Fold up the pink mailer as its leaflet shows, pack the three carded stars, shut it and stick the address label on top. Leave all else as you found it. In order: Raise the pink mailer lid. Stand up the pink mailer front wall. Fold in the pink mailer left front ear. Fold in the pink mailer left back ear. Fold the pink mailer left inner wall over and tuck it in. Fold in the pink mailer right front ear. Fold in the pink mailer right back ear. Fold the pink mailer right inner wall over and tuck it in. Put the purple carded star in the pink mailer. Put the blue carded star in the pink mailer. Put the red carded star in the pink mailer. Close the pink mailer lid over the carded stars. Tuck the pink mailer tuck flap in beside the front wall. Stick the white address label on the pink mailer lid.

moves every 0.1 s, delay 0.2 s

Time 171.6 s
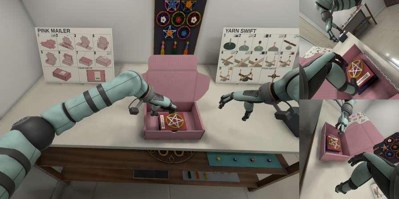C546 R575598331500600500430500571070t512498604i518581606m503580605e622582255 L515607337512599501401512492025t513487591i513434591m505464562e426576298 E500535

hold
hold
Lt500501501i500499502m500500501
R499498499 Lt500504506i500494508m500499510
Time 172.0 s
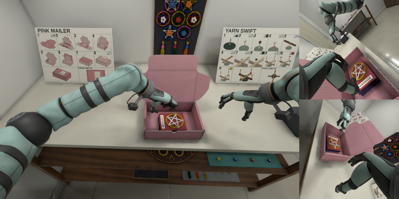C546 R575598331500600500430500571070t512498604i518581606m503580605e622582255 L514605337512599501401512492025t513487591i513434591m505464562e425575298 E500535

Lt501511512i502485513m499492527
Lt501519512i503481511m498468540
L499498499t500519507i504486506m498450533
Lm499460518
Lt499506500i502497500m500475503
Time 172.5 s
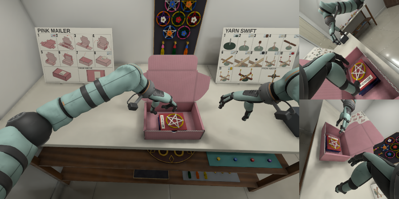C546 R575598331500600500430500571070t512498604i518581606m503580605e622582255 L514605337512599501401512492046t514497602i514420604m504457588e425575298 E500535

Lt499503499i501498499m500488499
hold
hold
L490500494505501502500t500493502i500504500m500508500
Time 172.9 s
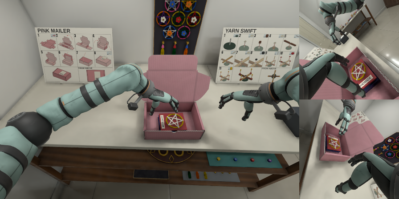C546 R575598331500600500430500571070t512498604i518581606m503580605e622582255 L514605337512599501401512492081t513511603i517413605m503413605e425575298 E500535

R497496500500501500500t501497500i500502500m500503500 L481501488510502504500t500487502i500509500m500512500
R486483508500504500500t501492499i500507499m500508500 L477501486512502504500t500487501i500509499m500512500
R475470517500506500500t501492499i500508499m500509500 L477501486512502505500i501506499m500512500
R470465522500508500500t500494499 L477502487512503505500t500494499i501506499m500512500
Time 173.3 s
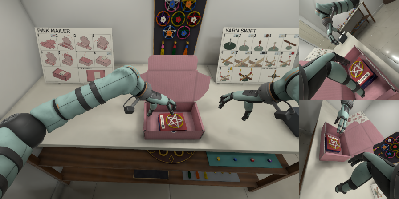C546 R574597332500600500431500572072t512497604i518582605m503582605e621581258 L509605334508599511401509495071t513504604i517421607m503420605e417576296 E500535

R470465522501508500500e481482537 L478503488511503505500t499496498i500511500m500512500
R470465521501508500500e478482536 L481506490510502504500t499492500i500512500m500512500
R470465521501508501500e477479535 L485509493508501503500t500489500i500512500m500512500
R470465521501507501500e475478534 L491512499505501502500t500488500i500511500m500505500
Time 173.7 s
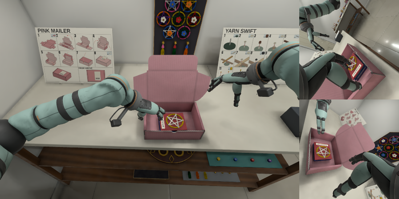C546 R562583342500600500439501580081t513490603i518589604m503590605e615572274 L500607330502596529400502500049t513494604i518431605m503433605e408577291 E500535

R471465522501507500500e473476532 L497514503t500490500i500506500m500505500
R472467525500508500500e468477531 L500515505m500501500
R473471528501507500500 L500514505t500496499i500505499m500505499
R477481535501504500500 L499512503t500499500i500502500m500502500
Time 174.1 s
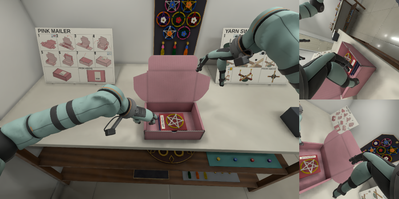C546 R549568352500600499449501586081t513489603i518589604m503590605e603560289 L496613331500594535400500501027t513482605i518442606m503442605e407581289 E500535

R482491542 L499511501t500498500i500502500m500501500
R485500543 L500509501t501489497i500506498m500502499
R488508538 L500508500t500498500i500499500m500499500
R494518521 L500508500t500496499i500502499m500502499
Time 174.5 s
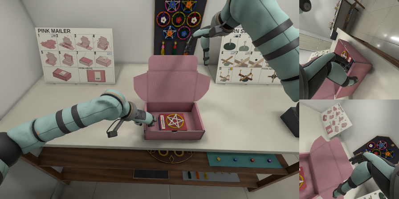C546 R540562369500600499454501589081t513489603i518589604m503590605e586554299 L496619332501594534400500501022t513479604i518445605m503445605e408584288 E500535

R499527503 L500507500t499502501i500499501m500501501
R501530495 L501504499t500498501i500503501m500504501
R502527492
R502511482501498500500 Lt500497500i500504500m500505500
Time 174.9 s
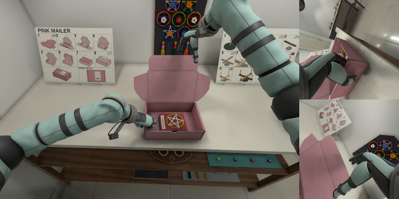C546 R537569377500600499454501589081t513490603i518589604m503590605e582556299 L497623333501594534400500501016t513475604i518447605m503446604e409585286 E500535

R501493470501496500500 Lt500495500i500506500m500506500
R502485464501494500500 Li500506500m500506500
R503484462501493500500 Lt500496500i500506500m500506500
R503488462501492500500 Lt500495498i500504498m500502498
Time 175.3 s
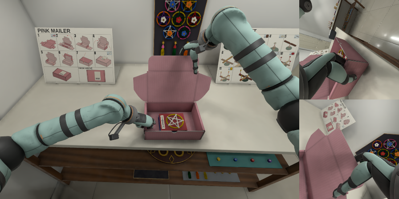C546 R538575369501600501451499587081t513489603i518589604m503590605e589563296 L496624333501594534400500501009t513473604i518451606m503451605e408586286 E500535

R503493462502491500500 Lt501486495i499509496m501504497
R503496461502491500500 Lt503477490i499513493m501506496
R503498461501491500500e519507485 L500498499t503476489i499514493m501507496
R503502461501490500500e517509484 Li499515493m500508496
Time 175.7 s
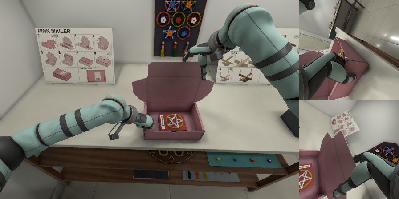C546 R539570354500600505441496581081t513489603i518589604m503590605e600564290 L496624333501594534400500501006t513472604i518454605m503453605e408586287 E500535

R503506462501490499500e517510483
R503509466501491499500 Lt502477490
R502511470501492499500
R502512472501492499500
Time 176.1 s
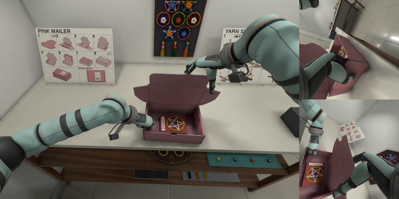C546 R540573336500600508430494571081t513489603i518589604m503590605e610568280 L496624333501594534400500501004t513471604i523456604m503453605e408586287 E500535

R502512475501492500500
R501507485 Lt505476489
hold
R499499499500499499500
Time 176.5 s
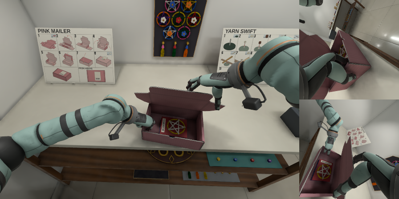C546 R541578325500599511423493563081t513490603i518590604m503590605e614572275 L497624333501594534400500501004t512471604i523457604m503453605e408586287 E500535

hold
hold
Lt505475489i493513493m501509496
Ri500499501
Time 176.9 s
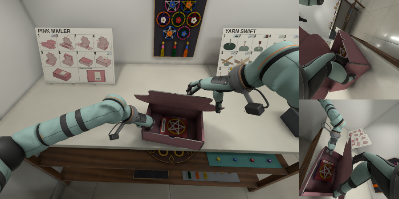C546 R541578324500599511421493562081t513490603i518590604m503590605e615572274 L497624333501594534400500501004t513472604i523457604m503453605e408586287 E500535

hold
hold
R500497501500501500500 Lt507475489i497513494
R499490514499504500500e491497512
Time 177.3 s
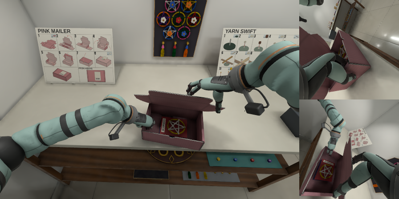C546 R541578324500599511422493562081t513489603i518588605m503590605e615572274 L497624333501594534400500501004t512471604i520456604m504453605e408586287 E500535

R497484529498508501500
R496483537497510501500
R496483538498510501500i500502499 Li495514493
R497486539499510501500
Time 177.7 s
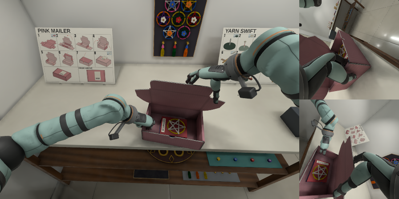C546 R541574333500600508427495568081t513489603i518587605m503590605e611570279 L496623333500594534400500501004t513471604i521456605m505453605e408586287 E500535

R497488540499509500500e474492522
R499488536499506500500
R501488528500500500500
R504487514502492500500 Lt507475489
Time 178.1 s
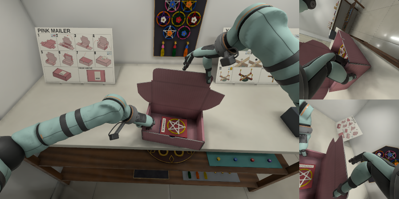C546 R540568352500600504437497578081t513489603i517585605m503590605e600563290 L497623333501594534400500501004t513471604i521456605m505453605e408586287 E500535

R507486503504486500500
R509486498504484500500
R509486496503483499500
R509486497503483499500
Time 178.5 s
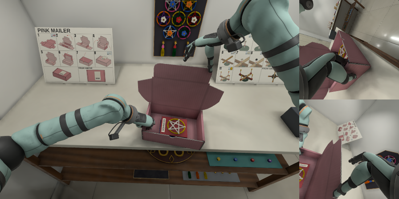C546 R542563356499600507424495565081t513489603i517585605m503590605e598561291 L497623333501594534400500501004t513471604i521456605m505453605e408586287 E500535

R509486498503483499500
R508486497503483499500 Lt508475489
R508487496502485500500
R505492497501491500500
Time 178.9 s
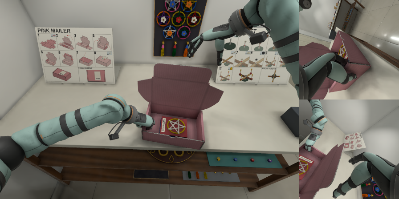C546 R546558356498599511411493546081t513489603i517585605m503590605e598559292 L497623333501594534400500501004t513471604i521456605m505453605e408586287 E500535

R501496498501497500500
R499498499
hold
hold
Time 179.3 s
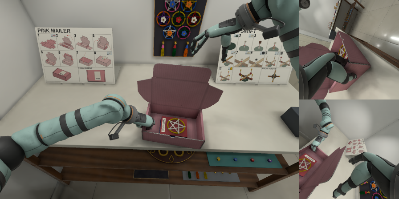C546 R548556355497599512407492535081t513489603i517585605m503590605e598557292 L497623333501594534400500501004t514471604i521456605m505453605e408586287 E500535

hold
hold
L500497498
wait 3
L500499500500494500500t508475488
L500499501500488500500
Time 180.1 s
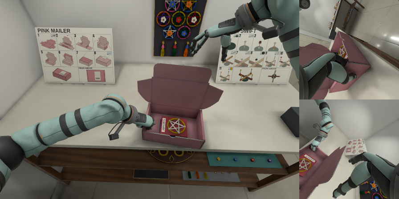C546 R548556355497599512407493535081t513489603i517585605m503590605e598557292 L497623332501594534400500501004t514471604i521456605m505453605e408585287 E500535

L500498500500486500500
L500498500500487500500
L500498500500492500500
hold
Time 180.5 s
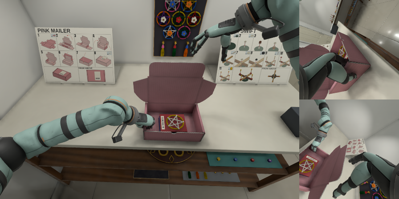C546 R548556355497599512407493535081t513489603i517585605m503590605e598557292 L496623333495594534401500484004t515471604i521456605m505453605e410587286 E500535

hold
Lt506480492i496512494m500507497
Lt502493498i498504498m500502499
Lt500501500i500499500m500499500
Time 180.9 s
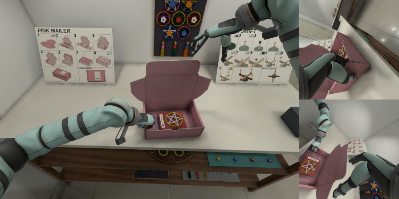C546 R548556355497599512407493535081t513489603i517585605m503590605e598557292 L497623333493594533402500480005t515471604i521455605m505453605e410587286 E500535

Lt500501500i501499500m500499500
Lt500502500i501498500m500498500
Lt501502500i501498500m500498500
Lt500505500i501493500m500494500
Lt499508500i499489500m499491500
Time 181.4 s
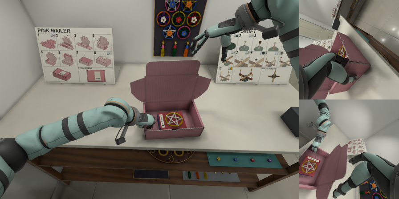C546 R548556355497599512407493535081t513489603i517585605m503590605e598557292 L496623333493594533402500480010t514474605i522453605m505450606e410587286 E500535

Lt499506500i498490500
Lt499503500
Lt499500500i497497500
Li498499500
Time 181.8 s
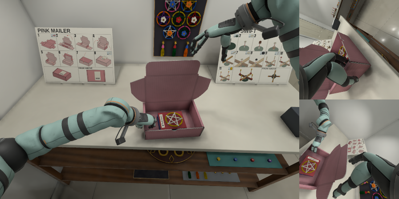C546 R548556355497599512407493535081t513489603i517585605m503590605e598557292 L496623333493594533402500480026t514481605i520442605m504442606e410587286 E500535

L500496499t499501500i498498500m500498500
L500487499t500507500i499493500m500493500
R500500497500499499500t500507501i500499500m501497500 L499476499t500513500i500487500m500487500
R501507487502493499500t500513501i500494500m501492500 L498466499t500513500i500487500m500487500
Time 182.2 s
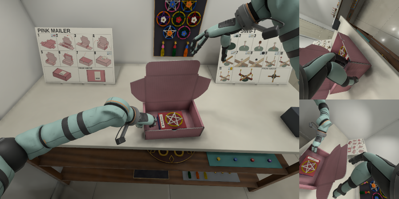C546 R548556355497599512407493535081t513489603i517585605m503590605e598557292 L497621333493594534402500480029t513482605i518439605m504439606e410586287 E500535

R503514477504487498500t500515501i500491500m500488500e508518492 L498459500500501500500
R504516473504484498500t500506500m500488500e509521490 L498459505500506501500t500505500
R503517474504483498500t500505500i500498499m500495500 L497463509500512502500
R503517479504483498500i500498499m500495500 L495467513500515502500e503480509
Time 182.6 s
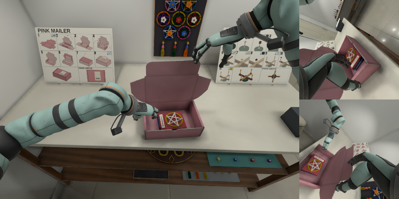C546 R549560349497599516403494522064t513502605i517577606m504581605e601561290 L496607334494594534402500482053t513493605i518427605m504427606e409579290 E500535

R502516484504484498500t500506500i501500500m500499500 L494469515501516502500
R502515492504484497500t500511500i500495501m500497500 L495470515501516502500
R503513499504483497500t500502500i500498500m500499500 L495469515500516502500
R502511506504483498500t500497500i500499500m500498500 L495469516500517502500
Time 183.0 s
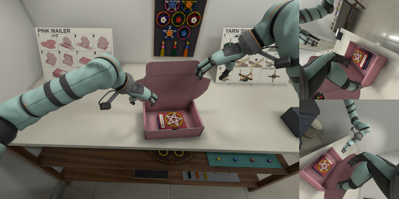C546 R550569342495597523400497494055t513508605i518575606m504575605e604569285 L494592341499593536400496508056t513495605i518427605m504427606e410567295 E500535

R502510512505484498500m500499500 L495470516501517502500
R502509518505485497500 L496475518501516502500
R502507523505484497500 L497482523501516502500
R502507527505484497500 L500494530501516502500
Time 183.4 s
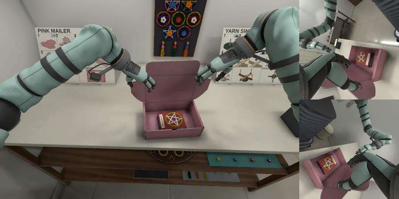C546 R551574347492596528405501469055t513506605i518574606m504574605e599570289 L492579349505593535406493533056t513495605i518427605m504427606e416558299 E500535

R502507529505485498500 L502503532501514502500
R502507529505485498500 L502504520501508502500
R502505526505485497500
R500502514504491497500
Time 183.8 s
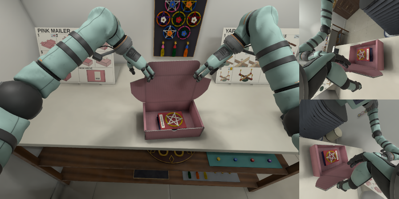C546 R552579360487594531416506447056t513505605i518574606m504574605e588563296 L493579361510594534415491551056t513495605i518427605m504427606e429554303 E500535

hold
R500497498
L500499499
R500498499500500500500
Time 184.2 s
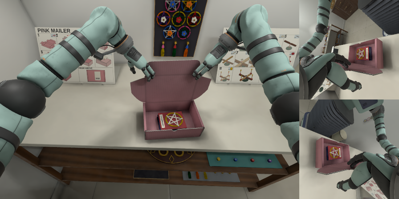C546 R553579365487593533420510440056t513505605i518574606m504574605e583560299 L493579361510593535415490551056t513495605i518427605m504427606e430554303 E500535

hold
R499498498
hold
hold
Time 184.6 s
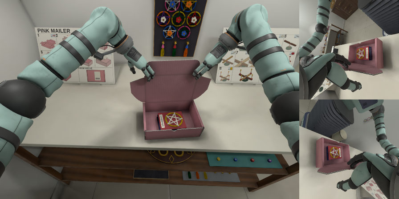C546 R553579365487593533420510440056t513505605i518574606m504574605e583559299 L493579361510593535415490551056t513495605i518427605m504427606e430554303 E500535

R500498497
L499499498
hold
hold
R498509498499500500500 L499509499499499500500
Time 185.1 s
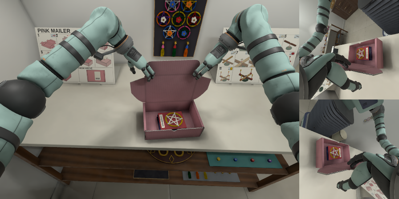C546 R553579365487593533420510440056t513505605i518574606m504574605e583560299 L493579361509593535415490551056t513495605i518427605m504427606e429554303 E500535

R498519499498499500500t500503500i500498500m500497500 L499519500498499500500t500498500i500503500m500503500
R498521499t500505500i500496500m500495500 L499522500t500496500i500506500m500505500
R499518498m500495500 L499518499t500496500
R502509497500501500500t500505500i500496500m500495500 L497510498t500496500i500505500m500505500
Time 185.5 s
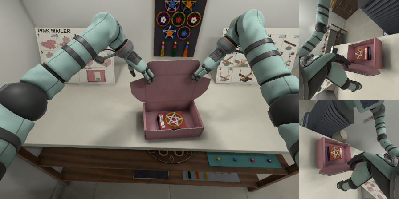C546 R552585365486594531421509439054t513506605i518573606m504573605e582563299 L493585361509594533414491550054t513495605i518428605m504428606e430558303 E500535

R504501497t500504500i500496500m500495500 L495501497500499499500t500496500i500505500m500505500
R504498497500501500500t500504500i500496500m500495500 L495498497t500496500i500505500m499500500
R503497497t500504500i500495500m500495500e496501500 L496498497500499500500t500496500i500505500
R503498497501501500500t500504500i500495500m500495500 L496498497500499500500t500496500i500505500
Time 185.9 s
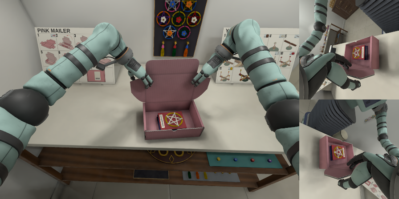C546 R553589364486594531420508440044t513511605i518569606m504567605e582565298 L492589361509594533414491550045t513491605i518434605m504432606e428560302 E500535

R503498496500502500500t500504500i500495500m500495500 L496498497500499499500t500496500i500505500
R504498496t500504500i500494500m500494500 L496497497500499499500t500496500i500505500
R503498496500502501500t500504500i500494500m500501500 L496498496500497500500t500495500i500505500
R502497495500507503500t500499500i500494500 L497498493501493498500t500495500i500505500
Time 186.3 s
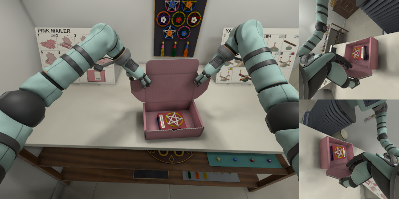C546 R555589364487594531419508442033t513516605i518562606m504561606e584566297 L490589360510594533413492548037t513486605i518440605m503431606e426561302 E500535

R501497494500513504500i500494500 L499497491501488496500t500495500i500505500
R500497491500515504500i500494500 L500497490500485495500t500501500i500505500
R500497489500515504500i500494500 L501497489500485495500i500505500
R499497489500515505500i500493500 L502498489500485496500i500505500
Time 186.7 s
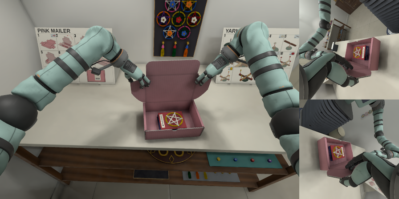C546 R556589362487594533412505453031t512516605i518555606m504563606e589572293 L489589358508593535407495536030t513481605i518446605m503431606e418564299 E500535

R498497489500515505500i500493500 L503498489500485496500i500505500
R496497489500515505500i500493500 L504498489500485495500i500505500
R494498489500515505500i500493499 L505498490500485495500i500505500
R493498490500515505500t502513498i500493497m499496499 L507498491500485495500i500505500
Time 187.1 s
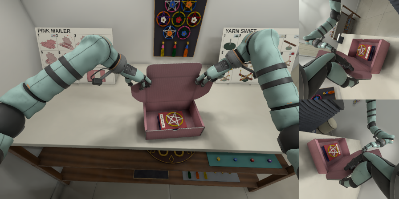C546 R555588358489593536403499475029t511514605i518548606m504563606e595581287 L490588354506593537401501513030t512484605i518452605m503431606e412566296 E500535

R492498491499515505500t503525494i499487493m500492498 L508497492501485495500t502492499i500503499m500503500
R492498492499514505500t504533490i498484491m500490497 L509498493501486496500t503480495i499510495m500506498
R491498493500513504500i499489494e496514493 L509498494500487496500t504469490i498515491m500510497
R490498494500511503500t505522492i499489495m500493498 L510498495500489497500t504474491i499512493m500507498
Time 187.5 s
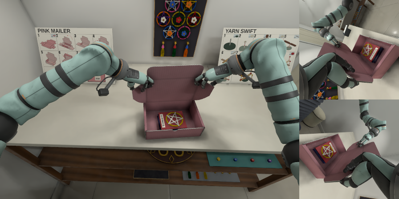C546 R553588354491592537400492498010t511524603i517537602m504557604e597587282 L493588351504592539401509490026t511484605i518457605m504433605e409568295 E500535

R489498495500509503500t506521492i498488495m500495499 L510498496500491498500t504479493i499509496m500506499
R492499497500505502500t507522491i499487494m500495499 L507498498500495498500t504480493i499509496m500504500
Rt507524490i498486492m500496499 Lt504478492i499513495m500504500
Rt507526489i498485490m500495499 Lt503477491i498516492m500504500
